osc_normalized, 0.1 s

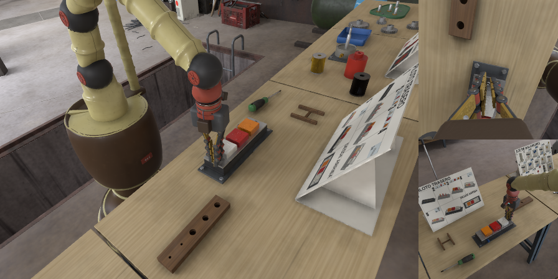R 622 -25 64, 1 0 -100, -97 -24 -1, 8. Base. Camera 1005 -461 628, -51 56 -65, 78 62 -8

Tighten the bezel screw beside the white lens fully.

[-0.009, 0.001, -0.002, 0.000, 0.007, -0.159, 0.99, 0.000, 0.000, 0.000]
